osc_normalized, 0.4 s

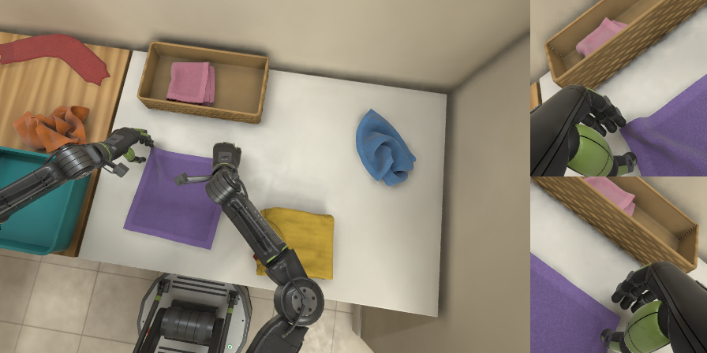R 629 -98 42, -2 13 -99, 99 13 -1, 34, tips 15 22 125, 21 72 125, 4 71 126, -13 72 122, -28 74 109. L 628 135 45, -4 -17 -98, -99 17 1, 34, tips 15 -22 125, 20 -71 126, 4 -71 125, -12 -72 121, -28 -74 109. Base. Camera 448 -264 897, 19 3 -98, 16 -99 0

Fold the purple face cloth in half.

[-0.015, 0.006, -0.143, 0.000, 0.000, 0.000, 0.29, 0.000, 0.000, 0.000, 0.000, 0.000, 0.000, 0.000, 0.000, 0.000, 0.000, 0.000, 0.000, 0.000, 0.000, 0.000, -0.007, -0.020, -0.118, 0.000, 0.000, 0.000, 0.30, 0.000, 0.000, 0.000, 0.000, 0.000, 0.000, 0.000, 0.000, 0.000, 0.000, 0.000, 0.000, 0.000, 0.000, 0.000, 0.000, 0.000, 0.000]
